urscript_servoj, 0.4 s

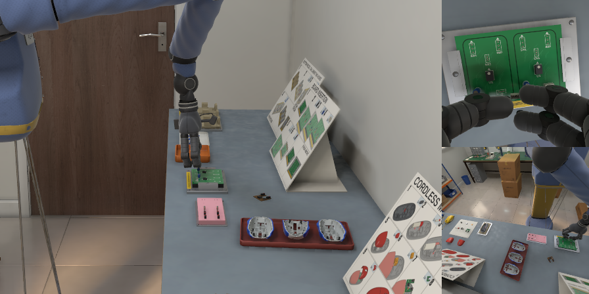R joints 102 -2 -124 105 -60 -2 -59, 630 122 836, 11 -9 -99, -29 -95 6, 3, tips 0 -14 159, 15 13 161, -15 9 159. Torso joints 742. Base. Camera 329 -2058 1554, 17 94 -29, 99 -17 2
servoj([1.7809, -0.0263, -2.1722, 1.8394, -1.0525, -0.0333, -1.0328])
rq_move(250)
set_thumb([0.000, -0.014, 0.159])
set_index([0.015, 0.013, 0.161])
set_middle([-0.015, 0.009, 0.159])
set_torso([0.742])
set_base([0.000, 0.000, 0.0000])

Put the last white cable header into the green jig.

servoj([1.7609, -0.0626, -2.1902, 1.8088, -1.0325, -0.0550, -1.1262])
rq_move(255)
set_thumb([0.000, -0.012, 0.158])
set_index([0.015, 0.010, 0.159])
set_middle([-0.015, 0.010, 0.159])
set_base([0.000, 0.000, 0.0008])
